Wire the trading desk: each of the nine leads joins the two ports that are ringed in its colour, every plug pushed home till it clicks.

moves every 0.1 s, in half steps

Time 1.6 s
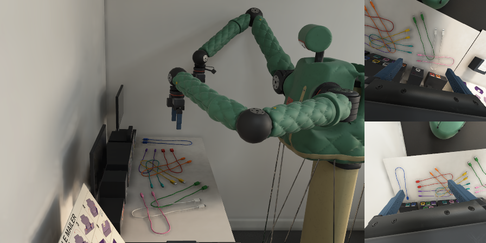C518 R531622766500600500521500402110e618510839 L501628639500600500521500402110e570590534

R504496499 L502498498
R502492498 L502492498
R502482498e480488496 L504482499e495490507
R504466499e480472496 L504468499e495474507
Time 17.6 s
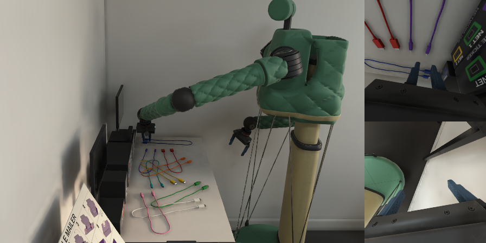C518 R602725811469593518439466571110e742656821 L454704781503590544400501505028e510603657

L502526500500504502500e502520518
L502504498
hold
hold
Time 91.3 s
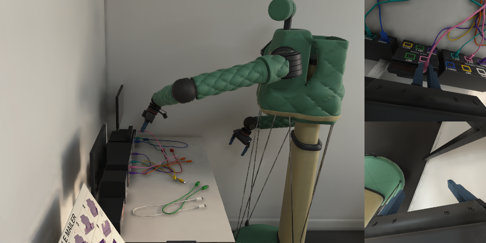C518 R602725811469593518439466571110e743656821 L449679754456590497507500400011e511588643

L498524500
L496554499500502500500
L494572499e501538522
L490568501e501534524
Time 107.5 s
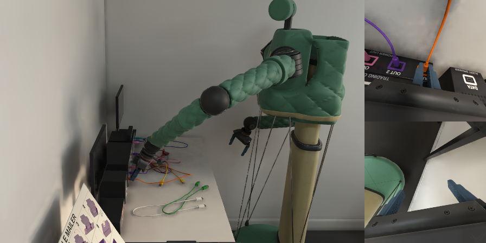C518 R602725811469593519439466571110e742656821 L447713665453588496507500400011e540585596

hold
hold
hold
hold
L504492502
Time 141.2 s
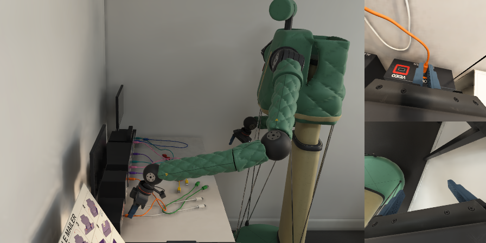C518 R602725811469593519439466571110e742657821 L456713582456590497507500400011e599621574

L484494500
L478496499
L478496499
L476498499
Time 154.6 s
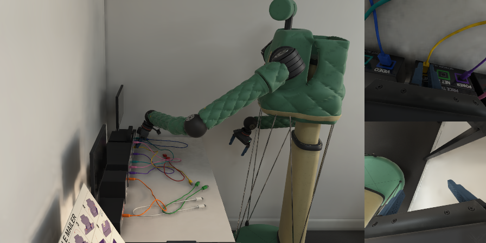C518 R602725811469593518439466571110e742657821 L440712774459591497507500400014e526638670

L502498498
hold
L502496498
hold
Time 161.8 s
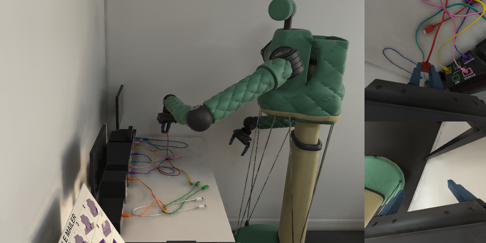C518 R602725811469593518439466571110e742656821 L483678762484594530411500454020e528614626

L485376508511442507500e493480495
L483374508511440509500e490480503
L483374508511442509500e484480512
L483372508509444511500e477476521
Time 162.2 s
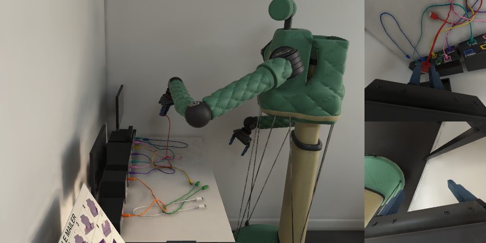C518 R602725811469593519439466571110e742656821 L479651763465590526440500420020e526609626

L483374506507448511500e472472527
L485376504505454511500e468464532
L488376502505458511500e467460536
L488374502503462510500e465456538
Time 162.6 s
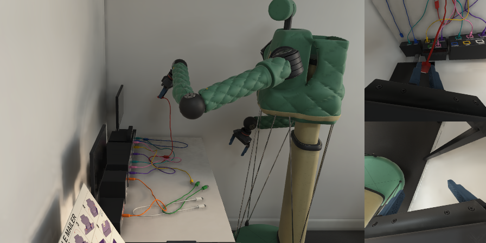C518 R602725811469593518439466571110e742656821 L475624763451586516470500405020e520602632

L490374503501466508500e465452540
L490374501501472508500e467446538
L490374501501476508500e469440536
L492376501501480508500e471438535
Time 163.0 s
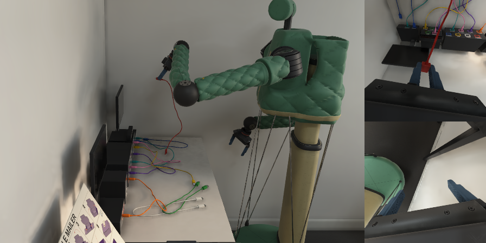C518 R602725811469593518439466571110e742656821 L472597763444583506490500401020e512590640

L492374501501484508500e474434531
L492372499499486506500
L492372499499490506500
L492376501499492506500
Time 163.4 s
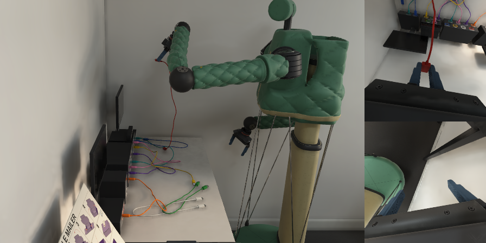C518 R602725811469593518439466571110e742657821 L470570763440580500499500400020e507576647

L492372497499492506500e486424529
Re494504501 L493376489499492506500e492424517
Re494510503 L493380475499492506500e498422498
L495408441499492504500e521402446
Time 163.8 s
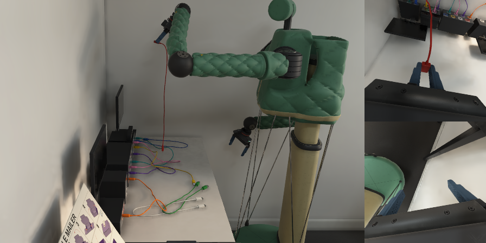C518 R602725811469593518439466571110e742656821 L468545760437578496505499400020e505560650

L498426407e548378391
L501464383502498502500e574384360
L504490375e586410360
L504502373e580464375
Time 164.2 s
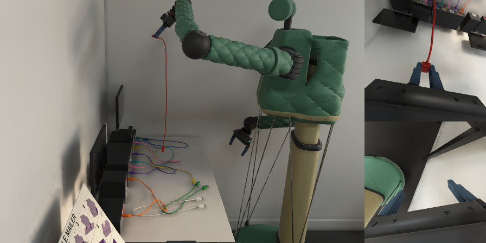C518 R602725811469593518439466571110e743656821 L468539734436576495507500400020e520535623

L502502387e565504399
L498502435
L500500484
hold
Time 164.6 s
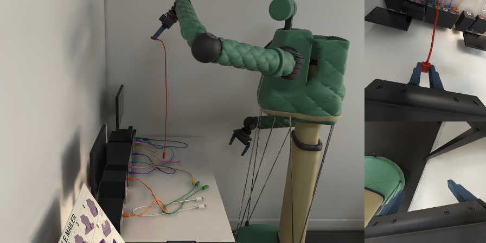C518 R602725811469593519439466571110e742656821 L467540722436577496507500400020e529535609

hold
hold
hold
hold
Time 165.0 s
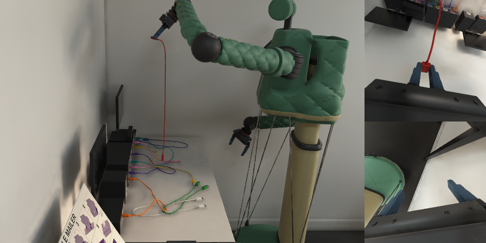C518 R602725811469593518439466571110e742656821 L468540722436577495507500400020e529535608

L506496497
hold
hold
hold
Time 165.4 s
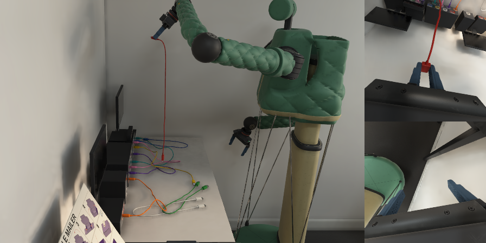C518 R602725811469593519439466571110e742656821 L468540722436577495507500400020e529535608

hold
hold
hold
hold
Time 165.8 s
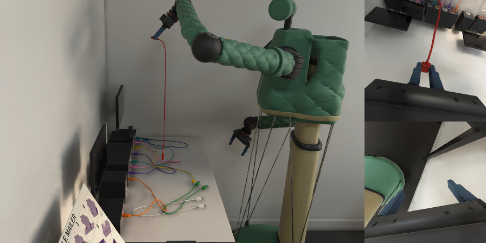C518 R602725811469593519439466571110e742656821 L468540722436577495507500400020e529535608

hold
L503496494
L502498452
L504500404
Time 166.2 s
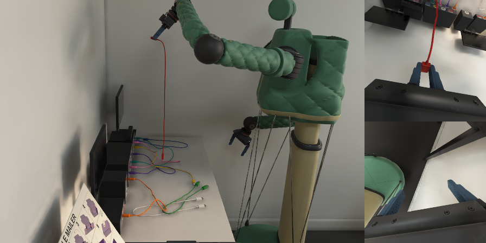C518 R602725811469593518439466571110e742656821 L468540714436577495507500400020e532537605

L505502378e578524411
L506500376
L503500379
L502504385
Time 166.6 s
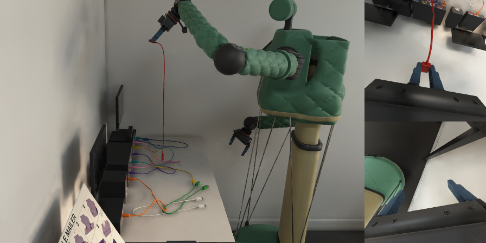C518 R602724810469593519439465571110e742656821 L468541690436577496507500400020e550542586

L502514389498500498500e585528432
L502530391499498496500e589528435
L502558407499498494500e577534447
L503586428501500492500e566536460
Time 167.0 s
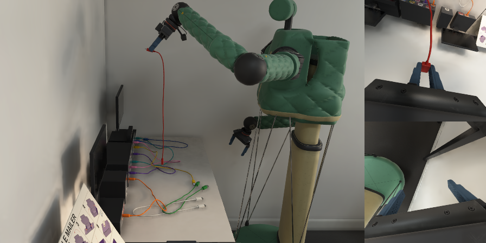C518 R602725811469593519439466571110e742657821 L468551665439579495507500400020e567549573

L502604452501500490500
L502612468500500488500
L500618472500500488500
L500616468501500490500
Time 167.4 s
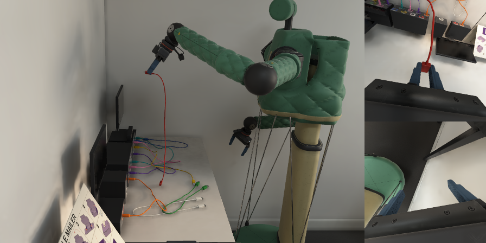C518 R602725811469593518439466571110e742657821 L467576656446584496507499400020e576556567

L499612460501500492500
L500608452501500494500e541520481
L499606447e542516483
L497604445500500498500e540518485
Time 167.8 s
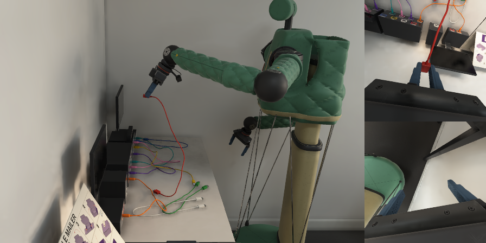C518 R602725810469593519439466571110e742656821 L466601645449586496507500400020e585561563

L497606445e534518488
L497604445500500498500e532516490
L497606447501500496500e523516493
L495604445e519514494
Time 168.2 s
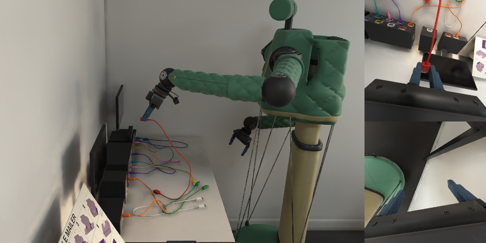C518 R602725811469593519439466571110e742656821 L465625633451587497507500400020e592565561

L495604445500500498500e515514496
L497604447500500498500e510516497
L497604445498500498500e502516500
L497602445498500498500e498514502
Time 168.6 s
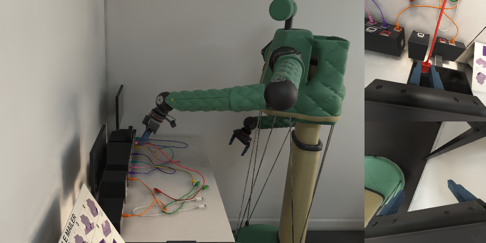C518 R602725811469593519439466571110e742657821 L463649620453588496507500400020e594568561

L497602447500500498500
L497604447500500498500
L497602447500500498500
L497604445500500498500
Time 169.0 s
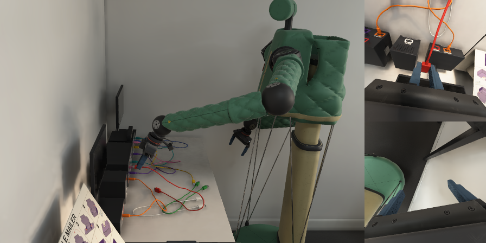C518 R602725811469593519439466571110e742656821 L462672608455589497507500400020e592572561

L497604445498500498500
L496598449498500498500
L497576459500500498500e472520513
L500556470
